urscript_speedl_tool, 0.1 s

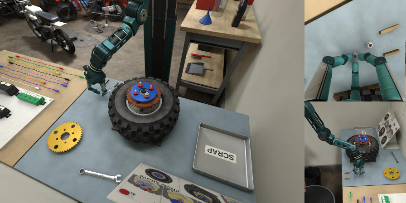R -286 582 555, 0 100 0, 95 0 32, 17, tips 0 -18 152, 14 8 152, -14 8 152. Base. Camera 615, 1 77 64, 100 -1 0

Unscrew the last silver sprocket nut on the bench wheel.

speedl(in_tool([-0.001, -0.003, -0.195, 0.00, 0.00, 0.00]), a=5)
rq_move(218)
set_thumb([0.000, 0.000, 0.000])
set_index([0.000, 0.000, 0.000])
set_middle([0.000, 0.000, 0.000])
set_base([0.000, 0.000, 0.00])
